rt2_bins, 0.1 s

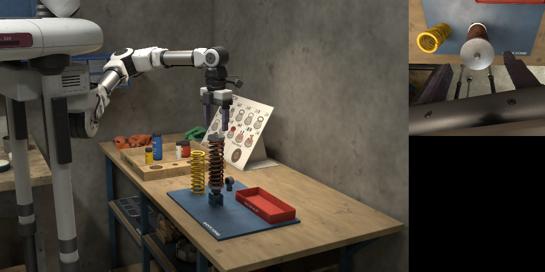R 662 -145 297, 1 0 -100, 1 -100 0, 77. Camera -361 -1325 675, 61 75 -26, 77 -64 0

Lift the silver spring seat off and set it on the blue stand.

0 128 128 120 128 128 128 97
